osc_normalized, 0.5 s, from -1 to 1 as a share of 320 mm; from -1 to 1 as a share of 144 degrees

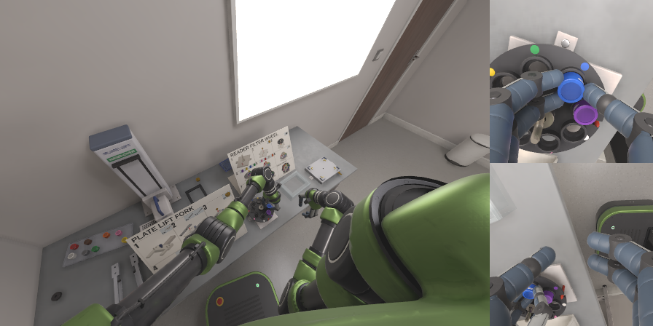R 339 -412 916, 8 9 -99, -100 -4 -9, 30, tips 0 -24 146, 12 23 146, -12 23 146. L 430 -275 858, 1 -2 -100, -87 -49 0, 16, tips 0 19 146, 12 -16 146, -12 -13 146. Base. Camera 106 -27 1678, 61 -21 -77, -32 -95 0

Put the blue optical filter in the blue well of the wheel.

[0.000, 0.000, 0.000, 0.000, 0.000, 0.000, 0.52, 0.000, 0.000, 0.000, 0.000, 0.000, 0.000, 0.000, 0.000, 0.000, 0.000, 0.000, 0.001, 0.001, 0.000, 0.011, 0.59, 0.000, 0.037, 0.008, 0.000, -0.033, 0.006, 0.000, -0.030, 0.005, 0.000, 0.000, 0.000]
